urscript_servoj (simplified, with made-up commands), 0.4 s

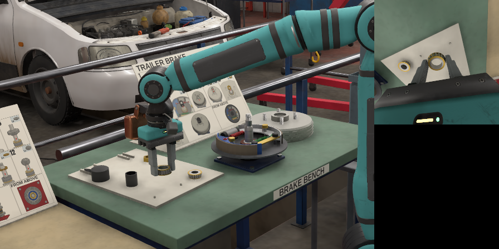R joints -22 -5 114 0 71 44, 556 199 872, 0 0 -100, 37 93 0, 44. Camera -313 1446 1466, 51 -81 -30, -85 -52 -5
servoj([-0.3825, -0.0790, 1.9868, -0.0005, 1.2308, 0.7638])
rq_move(154)

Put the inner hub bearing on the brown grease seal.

servoj([-0.2710, -0.1746, 1.9065, -0.0006, 1.4093, 0.6517])
rq_move(167)
